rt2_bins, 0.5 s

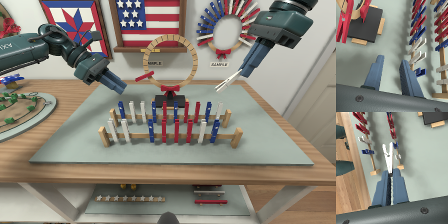R 454 -191 1063, 0 33 -94, 100 -1 0, 6. L 532 156 978, -1 -74 -67, -100 1 0, 28. Base. Camera 116 0 1185, 80 0 -60, 0 -100 0

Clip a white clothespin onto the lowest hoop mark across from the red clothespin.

0 168 119 101 200 128 127 255 94 127 136 194 127 128 191 128 128 128
